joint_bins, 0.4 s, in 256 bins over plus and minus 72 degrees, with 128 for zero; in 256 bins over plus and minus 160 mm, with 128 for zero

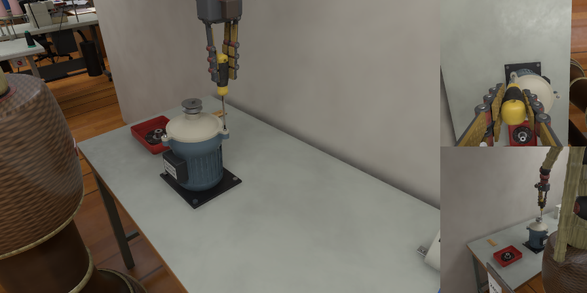R joints 15 14 31 89 0 46 64, 581 -148 362, 0 0 -100, -98 -19 1, 31. Torso joints 384. Base. Camera 278 -806 623, 33 76 -55, 90 -43 -5

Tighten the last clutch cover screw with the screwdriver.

128 128 128 128 128 128 185 0 128 128 128 128
